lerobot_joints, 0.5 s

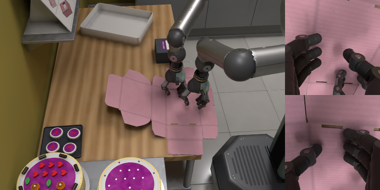R joints 79 14 -104 74 -71 -6 -33, 551 -65 841, 0 0 -100, -100 -6 0, 33, tips 0 -26 145, 23 25 147, 0 25 147, -23 25 147. L joints 92 13 -117 100 -63 -9 -1, 479 42 878, 11 1 -99, 99 6 11, 33, tips 0 26 145, 23 -25 147, 0 -25 146, -23 -25 147. Torso joints 805. Base. Camera 736 1036 1992, -2 -69 -73, -100 5 -2
{"right_j1.pos": 78.7, "right_j2.pos": 13.7, "right_j3.pos": -103.8, "right_j4.pos": 73.6, "right_j5.pos": -71.3, "right_j6.pos": -6.1, "right_j7.pos": -33.4, "right_grip.pos": 27, "right_thumb_x.pos": 0.0, "right_thumb_y.pos": -26.2, "right_thumb_z.pos": 144.9, "right_index_x.pos": 23.0, "right_index_y.pos": 24.9, "right_index_z.pos": 146.6, "right_middle_x.pos": 0.0, "right_middle_y.pos": 25.0, "right_middle_z.pos": 146.6, "right_ring_x.pos": -23.0, "right_ring_y.pos": 25.0, "right_ring_z.pos": 146.6, "left_j1.pos": 91.6, "left_j2.pos": 13.4, "left_j3.pos": -117.0, "left_j4.pos": 100.4, "left_j5.pos": -63.5, "left_j6.pos": -9.3, "left_j7.pos": -0.9, "left_grip.pos": 27, "left_thumb_x.pos": 0.0, "left_thumb_y.pos": 26.3, "left_thumb_z.pos": 144.9, "left_index_x.pos": 23.0, "left_index_y.pos": -25.3, "left_index_z.pos": 146.7, "left_middle_x.pos": 0.0, "left_middle_y.pos": -24.9, "left_middle_z.pos": 146.4, "left_ring_x.pos": -23.0, "left_ring_y.pos": -25.4, "left_ring_z.pos": 146.9, "t1.pos": 804.5, "forward.pos": 0.0, "left.pos": 0.0, "turn_left.pos": 0.0}

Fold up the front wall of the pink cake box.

{"right_j1.pos": 77.8, "right_j2.pos": 13.5, "right_j3.pos": -104.4, "right_j4.pos": 72.9, "right_j5.pos": -69.9, "right_j6.pos": -6.8, "right_j7.pos": -33.8, "right_grip.pos": 30, "right_thumb_x.pos": 0.0, "right_thumb_y.pos": -29.1, "right_thumb_z.pos": 146.0, "right_index_x.pos": 23.0, "right_index_y.pos": 26.1, "right_index_z.pos": 147.9, "right_middle_x.pos": 0.0, "right_middle_y.pos": 26.1, "right_middle_z.pos": 147.8, "right_ring_x.pos": -23.0, "right_ring_y.pos": 26.2, "right_ring_z.pos": 147.8, "left_j1.pos": 92.4, "left_j2.pos": 11.9, "left_j3.pos": -118.8, "left_j4.pos": 116.0, "left_j5.pos": -66.9, "left_j6.pos": -22.3, "left_j7.pos": 15.3, "left_grip.pos": 27, "left_thumb_x.pos": 0.0, "left_thumb_y.pos": 26.7, "left_thumb_z.pos": 145.0, "left_index_x.pos": 23.0, "left_index_y.pos": -25.6, "left_index_z.pos": 146.9, "left_middle_x.pos": 0.0, "left_middle_y.pos": -24.7, "left_middle_z.pos": 146.7, "left_ring_x.pos": -23.0, "left_ring_y.pos": -25.2, "left_ring_z.pos": 147.2, "t1.pos": 802.4, "forward.pos": 0.1, "left.pos": 0.0, "turn_left.pos": 0.0}
